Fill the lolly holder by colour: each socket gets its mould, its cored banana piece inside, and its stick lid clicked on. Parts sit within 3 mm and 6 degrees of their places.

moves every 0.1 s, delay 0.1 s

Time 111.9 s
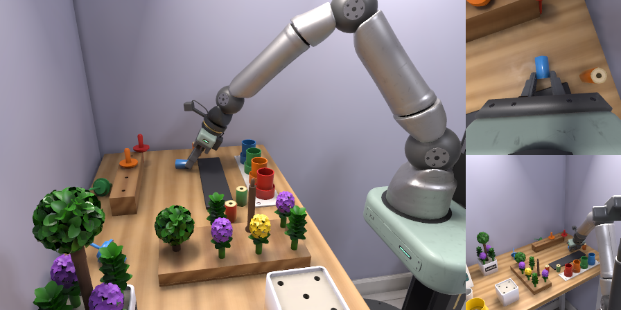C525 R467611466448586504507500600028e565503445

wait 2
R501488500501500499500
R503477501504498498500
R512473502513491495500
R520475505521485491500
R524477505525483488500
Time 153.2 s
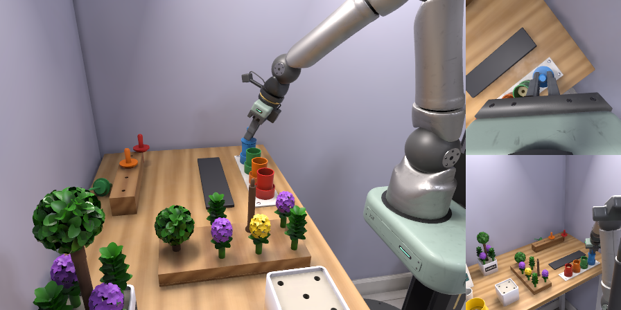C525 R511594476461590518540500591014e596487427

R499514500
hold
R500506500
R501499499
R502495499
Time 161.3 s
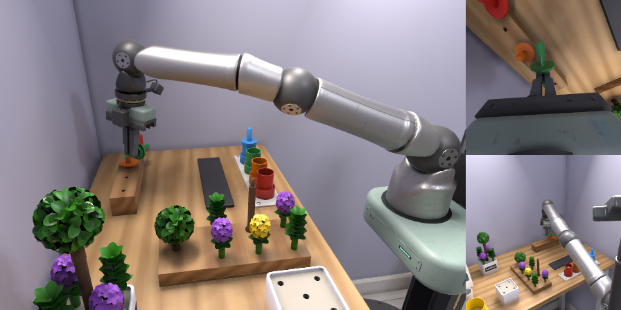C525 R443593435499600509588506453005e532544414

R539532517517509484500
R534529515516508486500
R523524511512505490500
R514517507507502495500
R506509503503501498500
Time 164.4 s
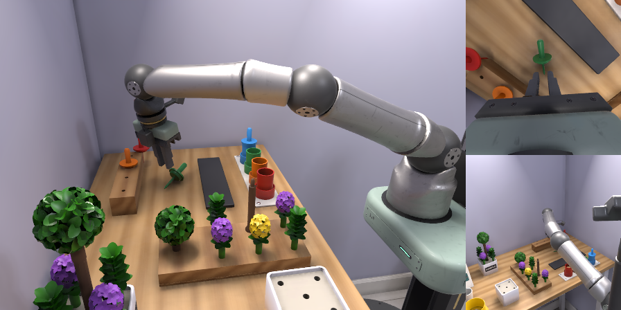C525 R457598440508599512582500442017e538535405

R509498511485500511500
R508498512485500511500
R508498513485500511500
R508499512485500510500
R508501510486500509517
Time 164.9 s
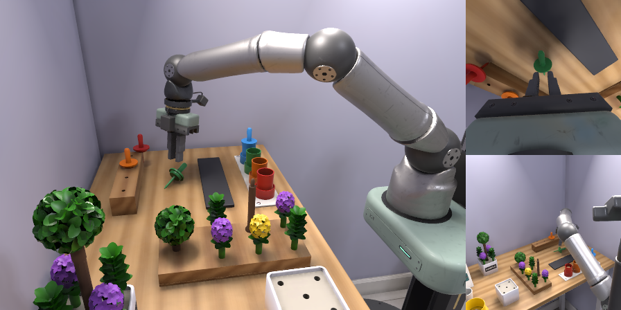C525 R462597447487598482582500442017e546521413

R507504509488500508500
R504504506492500506500
hold
hold
hold
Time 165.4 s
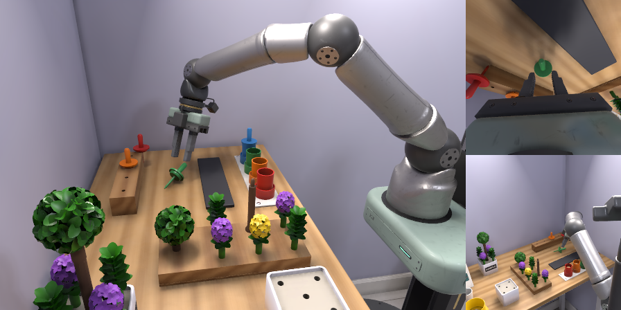C525 R464599450479593471582500442034e548517418

hold
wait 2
R499508500499499500500
R498515499
R498518498
R499518498500499501500
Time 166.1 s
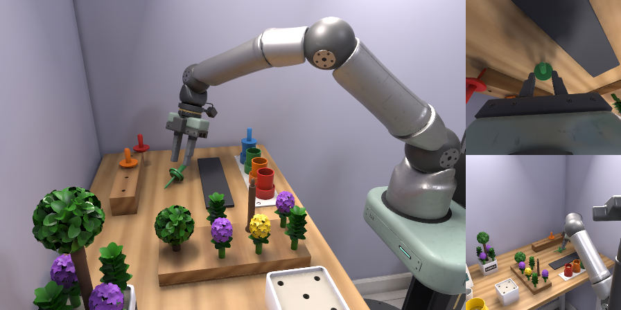C525 R464604449480593470582500443034e546519419

R498515499
R499510499
R499505499
hold
R500500500
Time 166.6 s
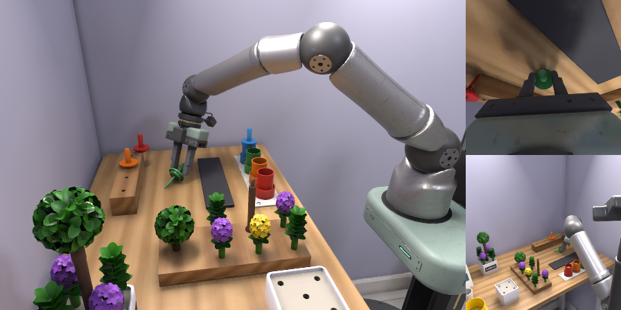C525 R463609449479593470583500444034e545521419

R501500500500500500466
R500500500
hold
hold
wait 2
R501489500
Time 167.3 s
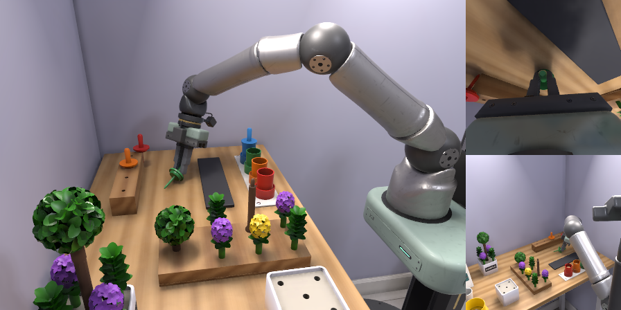C525 R463609449479593470583500444013e545521419

R504477501502498501500
R515471504511491505500e522477485
R527471506519484508500e535468476
R535473507523481508500
R537477509526479506500
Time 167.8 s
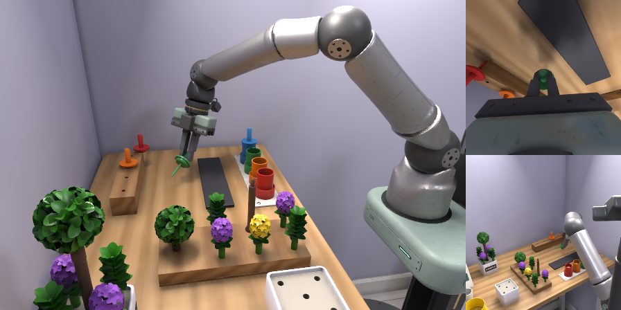C525 R471596450474595484590518460013e560507411

R536480509527479505500
R537481509528479504500
R537482509528479502500
R537482509528480500500
R535483509527481498500
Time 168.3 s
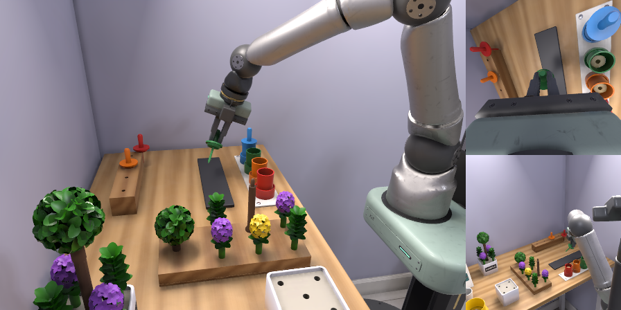C525 R492585455465591521594533513013e587493403

R533484507527483497500
R533486507527484495500
R534488507528484494500
R529494507524487495500
R519501504516492496500
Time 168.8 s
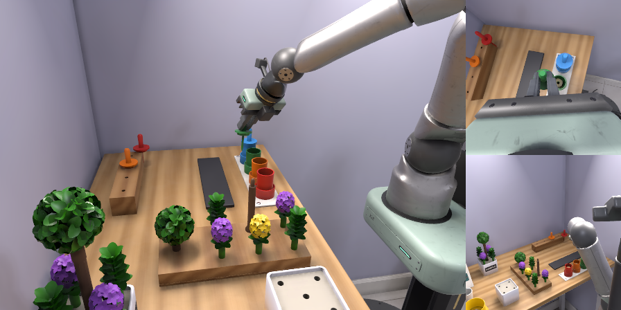C525 R510578459459575552584509554013e605495387

R509503503508497498500
R503502501503499499500
hold
hold
R500508500
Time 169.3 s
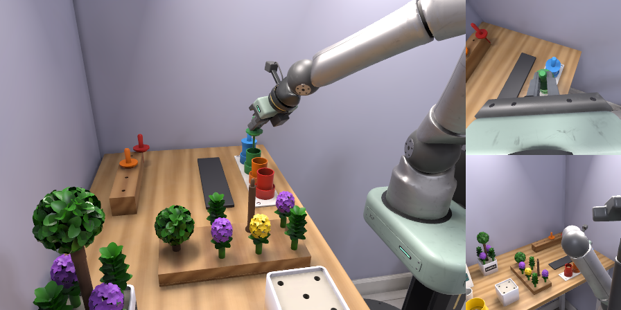C525 R514579460459571558581500558013e606497382

R500516499
R499519499
R500518500
R501518501
R502517501
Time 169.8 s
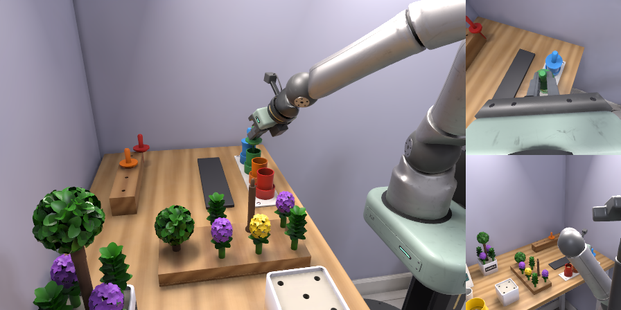C525 R514587460459571558581500558013e600499380

R501515501
R500513500
R499511501
R499510501
R498512502
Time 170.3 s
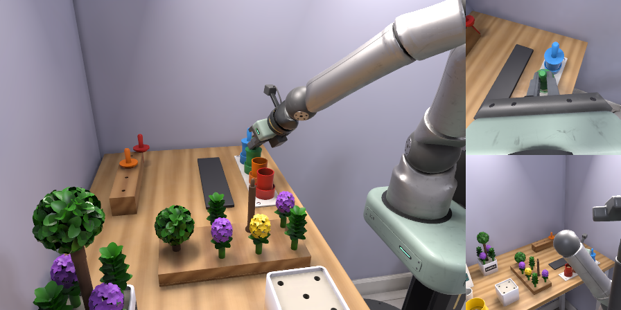C525 R514593461458570558581500558013e595501379

hold
R499506500
R500500499
R501496499
R501493501
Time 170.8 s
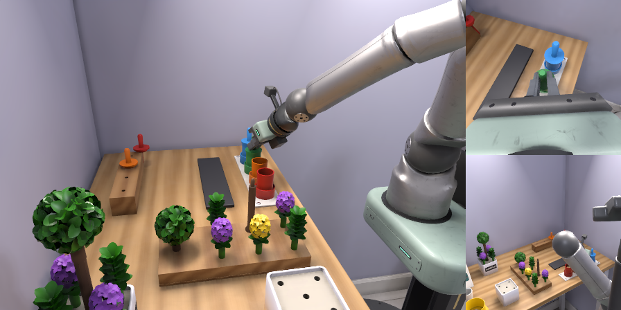C525 R514593460459570558581499558013e596501379

R500494500
hold
hold
hold
R500503500
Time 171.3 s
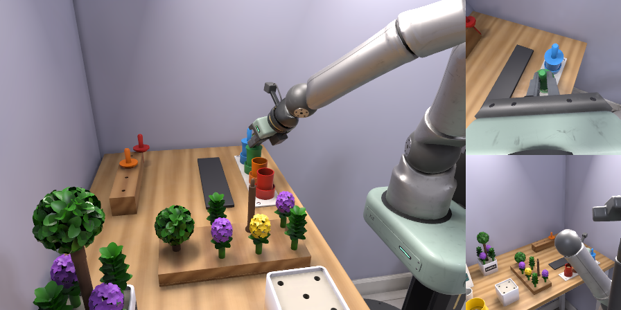C525 R514592461459571558581500558013e597500380

R500506500
R500505500
R500503500500500500517
hold
hold
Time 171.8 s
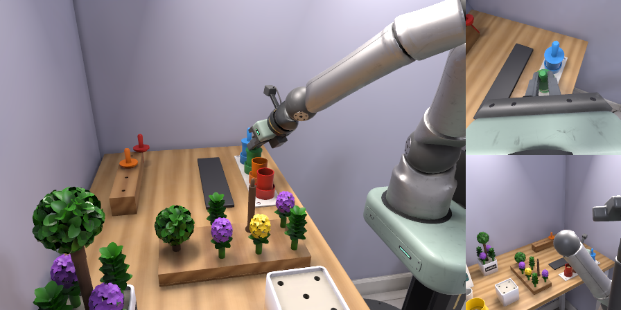C525 R514594461459571558581500558030e596501379

hold
R500498500
R501487500
R500475500
R497467499500499500500
R491465498499498499507
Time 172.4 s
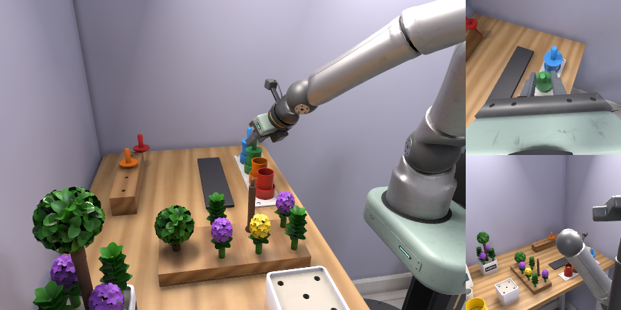C525 R514586461459571557581500558030e603498381

R476472496498494496500
R461484494497490493500
R454494493497488493500
R453499491497487494500
R451503490497486494500
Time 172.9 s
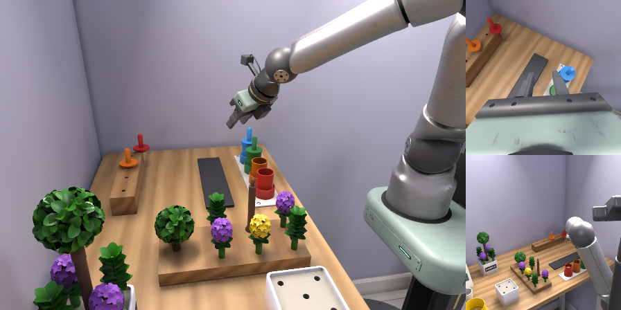C525 R494576457457578546569495573037e595493398

R450505491496485494500
R450506490496485495500
R449507490496484495500
R448508489496484495500
R448508490496484496500
